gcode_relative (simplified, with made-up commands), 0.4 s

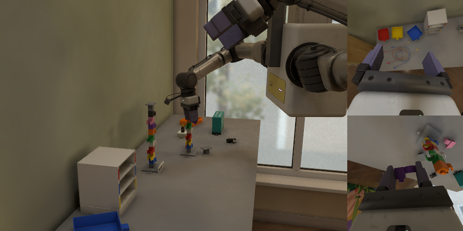R 353 -411 207, -14 3 -99, 36 -93 -8, 47. L 325 388 607, 76 -16 -63, -40 -88 -26, 94. Base. Camera 419 1217 643, 1 -97 -25, -100 -1 0

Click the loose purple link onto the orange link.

T1 G91 G1 X9.3 Y-42.4 Z14.5 A-4.9 B12.3 C-10.4 S39.0
